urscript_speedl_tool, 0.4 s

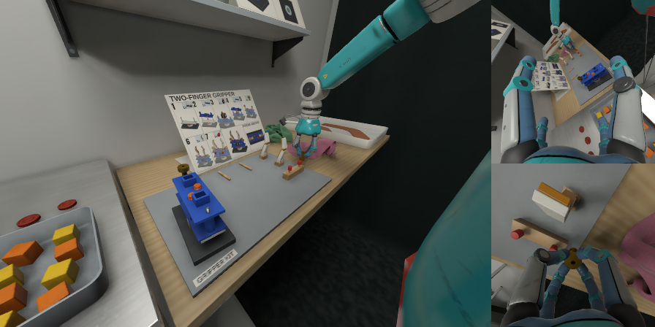R 214 248 553, -1 100 -1, 91 1 40, 18, tips 0 -16 123, 16 0 123, 0 16 123, -16 0 122. L -298 -84 101, 66 46 60, 67 0 -74, 126, tips 0 73 123, 73 0 123, 0 -73 123, -73 0 123. Base. Head -42 28. Camera 1181, 0 47 88, 100 0 0

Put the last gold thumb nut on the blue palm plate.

speedl(in_tool([0.001, -0.001, -0.015, 0.00, 0.00, 0.00]), a=5) # right
rq_move(248) # right
set_thumb([0.000, 0.000, 0.000]) # right
set_index([0.000, 0.000, 0.000]) # right
set_middle([0.000, 0.000, 0.000]) # right
set_ring([0.000, 0.000, 0.000]) # right
speedl(in_tool([0.000, 0.000, 0.000, 0.00, 0.00, 0.00]), a=5) # left
rq_move(0) # left
set_thumb([0.000, 0.000, 0.000]) # left
set_index([0.000, 0.000, 0.000]) # left
set_middle([0.000, 0.000, 0.000]) # left
set_ring([0.000, 0.000, 0.000]) # left
set_base([0.000, 0.000, 0.000])
set_head([0.00, 0.00])
